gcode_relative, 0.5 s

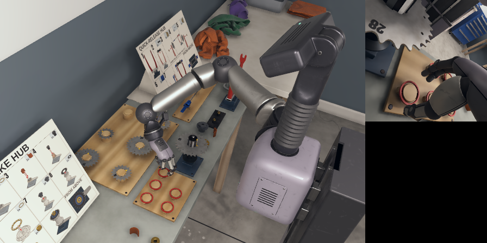R 395 -76 872, 0 0 -100, -92 40 -1, 54, tips 12 6 105, 20 73 105, 5 73 105, -8 34 55. Base. Camera 67 703 1816, 26 -71 -66, -90 -42 10

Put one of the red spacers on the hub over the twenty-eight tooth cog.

G91 G1 X-0.2 Y0.4 Z-7.5 A0.0 B0.1 C0.3 S54.1
